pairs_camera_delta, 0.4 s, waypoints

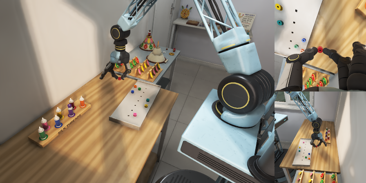R -111 -96 1111, -7 82 57, -100 -7 -3, 15, tips 0 -21 175, 30 108 170, 0 18 177, -30 101 173. Camera 713, 6 -81 -58

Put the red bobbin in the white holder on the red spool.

position x=-82 y=+31 z=-52 rotation rx=+1.0 ry=-8.9 rz=-5.9 grip=-15 thumb thumb_x=+0 thumb_y=+4 thumb_z=-2 index index_x=+0 index_y=-7 index_z=+3 middle middle_x=+0 middle_y=-5 middle_z=-2 ring ring_x=+0 ring_y=-1 ring_z=+0
